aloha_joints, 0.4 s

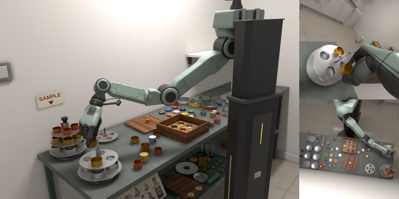R joints -79 51 59 28 -83 -64, 127 758 153, 13 15 -98, -79 61 0, 28, tips 20 23 149, 20 85 150, 8 54 76, -14 52 68. Torso joints 634. Camera -949 967 657, 86 -42 -28, -44 -89 -4
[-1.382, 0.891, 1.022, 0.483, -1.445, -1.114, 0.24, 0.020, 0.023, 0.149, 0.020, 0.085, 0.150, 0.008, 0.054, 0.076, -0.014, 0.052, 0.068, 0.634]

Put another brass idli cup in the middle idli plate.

[-1.435, 0.954, 0.804, 0.475, -1.274, -1.146, 0.10, 0.020, 0.033, 0.147, 0.021, 0.075, 0.148, 0.009, 0.053, 0.077, -0.014, 0.051, 0.068, 0.634]
